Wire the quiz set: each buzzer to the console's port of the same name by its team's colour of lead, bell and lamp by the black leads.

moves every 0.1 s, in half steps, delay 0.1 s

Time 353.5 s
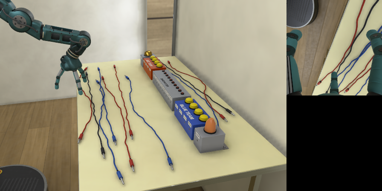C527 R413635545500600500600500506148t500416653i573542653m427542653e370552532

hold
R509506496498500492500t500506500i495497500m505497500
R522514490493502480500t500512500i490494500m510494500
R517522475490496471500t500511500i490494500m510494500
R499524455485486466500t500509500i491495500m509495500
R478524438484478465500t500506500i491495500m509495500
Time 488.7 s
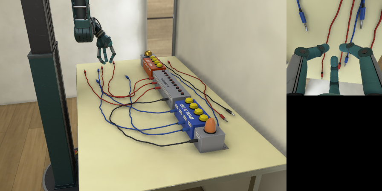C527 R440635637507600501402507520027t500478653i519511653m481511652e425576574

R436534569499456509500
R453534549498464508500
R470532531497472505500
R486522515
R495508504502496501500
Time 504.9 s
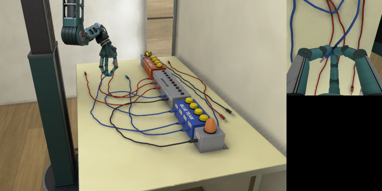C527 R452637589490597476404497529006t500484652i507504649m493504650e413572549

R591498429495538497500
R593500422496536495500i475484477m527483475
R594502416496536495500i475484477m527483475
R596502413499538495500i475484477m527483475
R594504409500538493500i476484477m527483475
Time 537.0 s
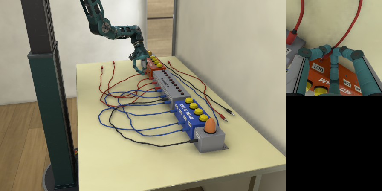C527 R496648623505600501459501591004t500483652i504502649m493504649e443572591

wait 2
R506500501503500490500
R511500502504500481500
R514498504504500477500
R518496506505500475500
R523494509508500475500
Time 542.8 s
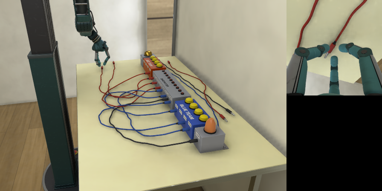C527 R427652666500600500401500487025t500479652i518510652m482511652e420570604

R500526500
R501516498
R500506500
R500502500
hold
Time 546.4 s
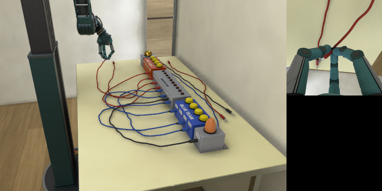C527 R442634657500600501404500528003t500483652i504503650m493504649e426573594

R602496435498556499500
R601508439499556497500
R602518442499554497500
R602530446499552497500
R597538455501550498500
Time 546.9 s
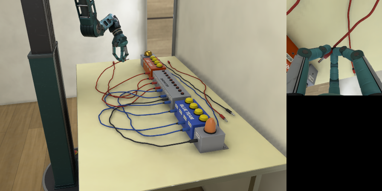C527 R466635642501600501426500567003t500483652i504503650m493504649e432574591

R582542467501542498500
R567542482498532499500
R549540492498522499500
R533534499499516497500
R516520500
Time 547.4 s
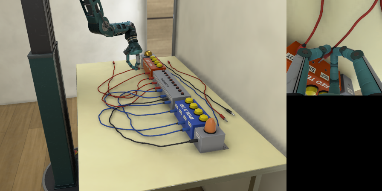C527 R487646634501600500454500589003t500483652i504503650m493504649e443570598

hold
R500500500500500500500
hold
hold
R505500503501500498500
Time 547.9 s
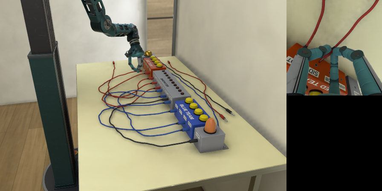C527 R488648634502600500457501590003t500483652i504503650m493504649e444570598

R511500504501502498500
R516498505
R514498504
R516500505
R514500504
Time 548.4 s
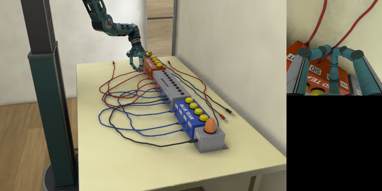C527 R491648635503600501457500590003t500483652i504503650m493504649e445569600

R511500502
hold
hold
hold
R503500502503500488500
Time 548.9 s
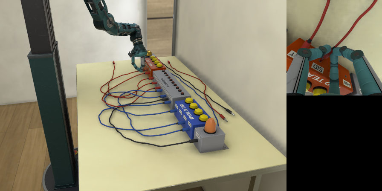C527 R493648636503600501457501591003t500483652i504503650m493504649e447568601

R508500502506500478500
R512498503506500474500
R518496506506500474500
R523494509506500474500
R526494511507500476500
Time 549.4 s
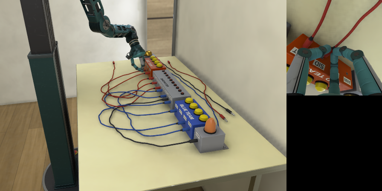C527 R495648636523597505458505591003t500483652i505503650m494504649e441571597

R527494514507500481500
R534492518505500484500
R540490519
R544490519t500527483i471483473m526485477
R543494518504500498500t500524486i470483474m522487481
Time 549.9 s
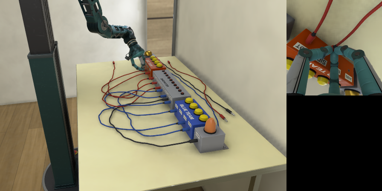C527 R497646637530595506458508591000t500490649i511506653m500500645e441571597

R536500517503500502500t500519489m517490486
R523508509i469482473
R512510500499500502500t500520488i468481472m517490485
R507512497t500521487i467481471m517490483
R507514497t500522486i466480470m518489482
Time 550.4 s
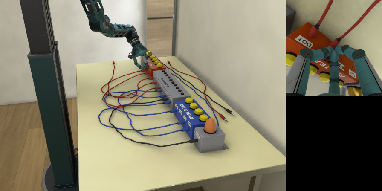C527 R500646639530595507458506590000t500490649i509505652m501500645e443570599

Rt500523485i465480468m519489481
Rm520488480
R503502502500500500500t500522485m520489480
Rm519489480
Rt500521485
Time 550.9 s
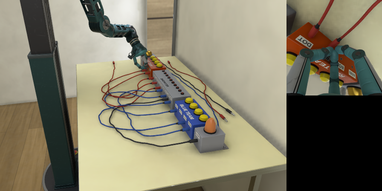C527 R500646639530595507457507590000t500490649i509505652m501500645e442570598

Rt500520485m518489480
Ri466480468m518490481
Rt500515489i470483474m514492486
Rt500509494i476486482m507496493
Rt500503497i483490489m500500498
Rt500497501i491495495m492504503
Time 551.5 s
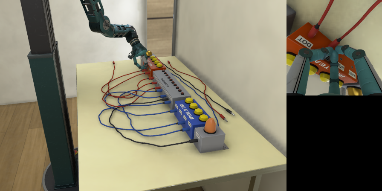C527 R500646638530595507457507590000t500489648i510506652m500500645e442570598

R505502503t500493503i497498498m488507506
hold
Rt500501500i492495495m493504504
R503502502t500515492i478487484m507496494
Rt500526485i468481472m518490483
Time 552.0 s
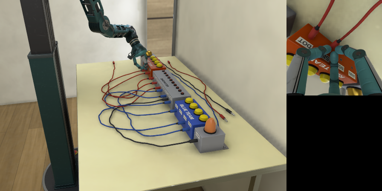C527 R500646638530595507457507590000t500488649i508505651m497502646e441571597

Rt500522485i468481470m519489480
Rt500517488i470483472m518489482
Ri472484473m518490482
R508500507t500507494i482490484m509495491
R508500507499500502500t500492502i501501498m492505503
R504502505498494503500t500482505i515508503m480511507
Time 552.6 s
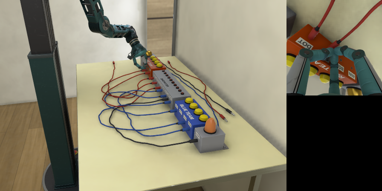C527 R499646638530595507457507590000t500490647i507504649m496502644e442571597

R497504501496490507500t500483505i515509504m478513509
R495506497495488509500t500489504m476514510
R495506497495486509500t500498501i505503501m479512508
R495504497495486509500m484509506
R492504498495488509500t500502500i499500500
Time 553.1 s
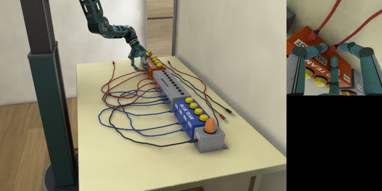C527 R497647637523597506447507584035t500475652i521512653m476514654e440571595

R489504496495488509500t500502500m495503502
R486506492495486509500i499499500m500500501
R486506489495486509500m507496498
R486506489493486508500t500501500i499500500m509495497
R486506489494486506500
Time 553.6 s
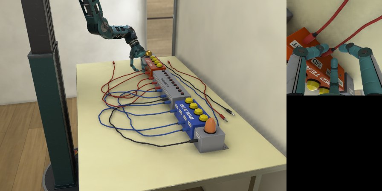C527 R494648635516599505438507578032t500477652i518510652m475515655e440572594

R486506489496488507500i502501501
R489504491497494505500m502499499
Ri504502502
Rt500501500m502499499
Ri505503502
Rt500502500i500500501m503498500
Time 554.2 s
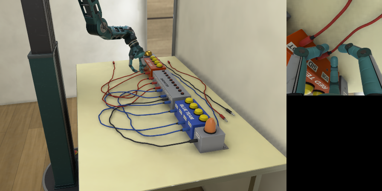C527 R492649634513599503433506574026t500478652i517510652m481511652e439572593

Rt500504500i497498500m504498500
Ri496498500m504498500
Rt500504500i496498500m504497500
Rt500504500i496498500m504498500
Rt500504500i496497500m504498500
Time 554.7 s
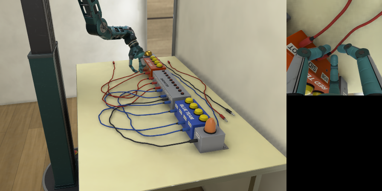C527 R491649634512599503433506574016t500483652i514508653m486508653e439572592

Rt500504501i495497500m504497500
Rt500504500i494497499m504497500
Rt500505500i493496499m504497500
Rt500500499i497498498m505497500
R502500501m505497500
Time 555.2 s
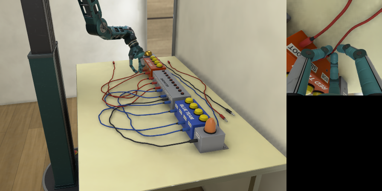C527 R491649634512599503433506574009t500487653i513508655m491505653e438572592

Rt500508496i487493493m508495495
Rt500520490i473484483m521488484
Rt500530482i462478469m531482470
Rt500531480i464479467m534481467
hold
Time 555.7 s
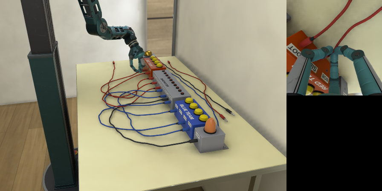C527 R492649634512599503433506574001t500489652i508504652m494503652e439573592

hold
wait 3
R508498502
R513498505
R520494510
R527492514
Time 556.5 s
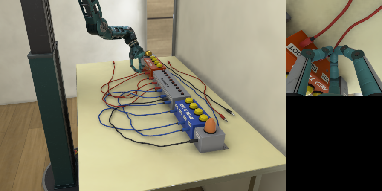C527 R492649634511599502432506573001t500489652i508504652m494503652e439572593

R533492515
R536492517
R537490520
R534492518
R529492515
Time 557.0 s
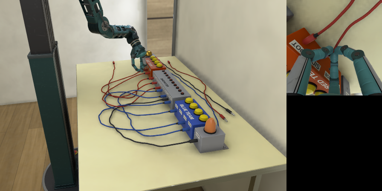C527 R494649635510599501433506574001t500489652i508504652m494503652e441571595

R524494510
R519496507
R514498504
R508500502
R503502499
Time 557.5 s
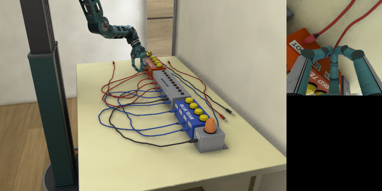C527 R494649635511599502433506574001t500489652i508504652m494503652e441571595

R501502498
hold
hold
R504502500500500500500t500526483i469482472m529483472
R504502500499500502500t500512492i484491487m514492487
R502502501t500496499i504502498m495503498
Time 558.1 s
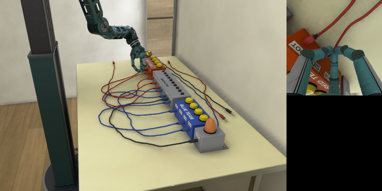C527 R494649634512599503433506574001t500489652i508504652m494503652e440572594

R498502499t500490501i512507501m487507501
R495496497t500489502i514508502m486508502
R489488496t500490502i514508503
R475474499501494503500t500497501i510506502m496502501
R461458507501486503500t500501500i502501501
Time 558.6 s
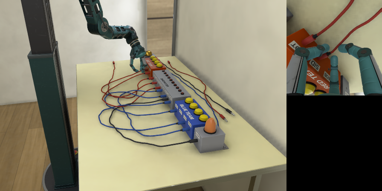C527 R492648634511599502432506573030t500476653i520512652m480511653e438573592

R444448525499476502500i498499500
R432444548498468503500i496498500
R426448570497464505500
R428456583497462505500
R430464591497460505500
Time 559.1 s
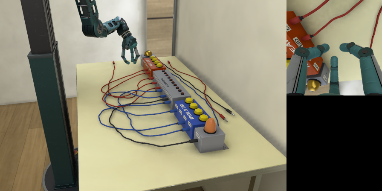C527 R476634646508600503416505554028t500478653i519511653m481511653e433573593

R431470596499460506500
R433476597497460505500
R436480599497460505500
R438484600497458505500
R439488599497458505500
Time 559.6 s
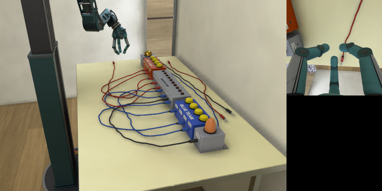C527 R458627671503600502402502520027t500478653i519511653m481511653e430567610

R446496587498462503500
R457504572498466503500
R469514552499470502500
R480518534499474502500
R491514515499484502500
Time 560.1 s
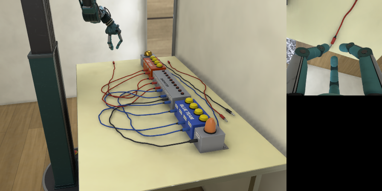C527 R447629690500600499401500488027t500478653i519511653m481511653e427559624

hold
R500500500
hold
R500502500
R500510500e500510500
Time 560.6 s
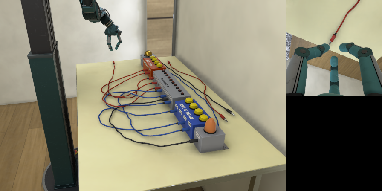C527 R446630691499600499401499483027t500478653i519511653m481511653e427558624

R500526500e500528500
R501542498e500542500
R501550498e500544500
R502550501e499540502
R500546500e499540502
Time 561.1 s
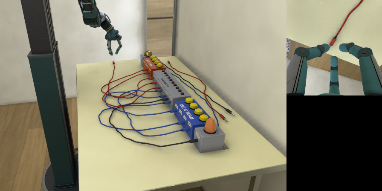C527 R446640691499600499401499483027t500478653i519511653m481511653e427567624

R500532500e499544497
Re500532496
R500502500
hold
hold
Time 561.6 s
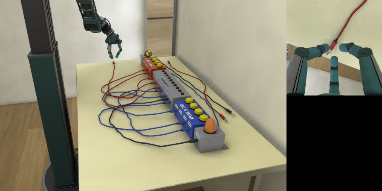C527 R446645691499600499401499483027t500478653i519511653m481511653e427573624

hold
R494524499501500498500
R489544496
R491548495
R497536498
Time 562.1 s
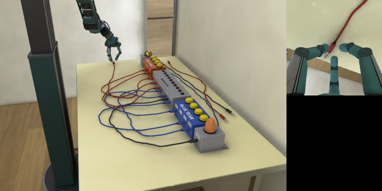C527 R445651691500600499401500483027t500478653i519511653m481511653e426572626

R500526500
R500518500
hold
hold
R500500500
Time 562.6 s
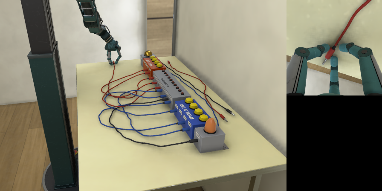C527 R444655691500600500401500483027t500478653i519511653m481511653e426570628

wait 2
Rt500503500i497498500m503498500
Rt500505500i495497500m505497500
Rt500505500
Rt500505500i495497500m505497500
Rt500501500i495497500m501499500
Ri495497499
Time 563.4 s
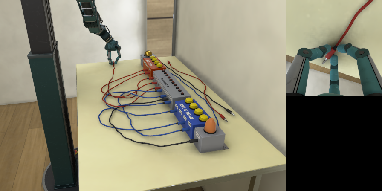C527 R444655691500600500401500483017t500483653i514508653m485509653e426570628

Ri494497499
Rt500508496i492495495m509495495
Rt500520490i479488485m523487485
Rt500529482i469482472m534481473
Rt500531480i468481470m533481472
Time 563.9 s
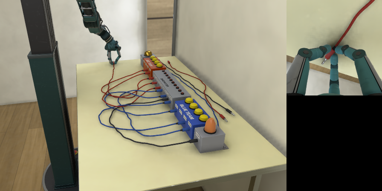C527 R444656690500600499401500483008t500484652i508505651m491505650e426570628

Rt500529482i472484475m528484477
Rt500524487i480488484m520488485
hold
hold
R503482499502512501500
